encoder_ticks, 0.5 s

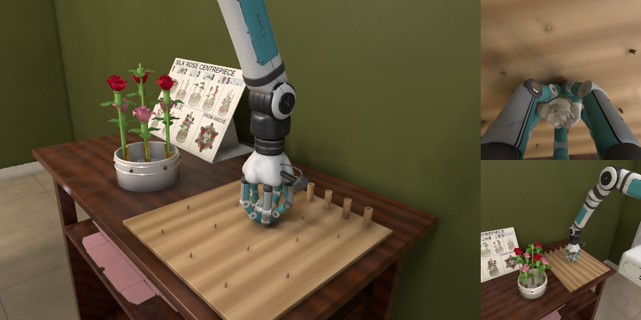R joints 2 71 82 0 26 -120, 624 -20 25, 0 0 -100, -46 89 0, 8, tips 0 -12 145, 12 -4 145, 8 10 145, -7 10 145, -12 -4 145. Torso joints 839. Base. Camera 135 -471 418, 63 69 -37, 75 -66 3
2072,2858,2984,2050,2346,685,8,0,-12,145,12,-4,145,8,10,145,-7,10,145,-12,-4,145,839,0,0,2048

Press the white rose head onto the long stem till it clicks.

2072,2839,3000,2050,2349,685,30,0,15,123,-26,9,109,-16,-21,110,16,-22,110,25,8,111,839,0,0,2048
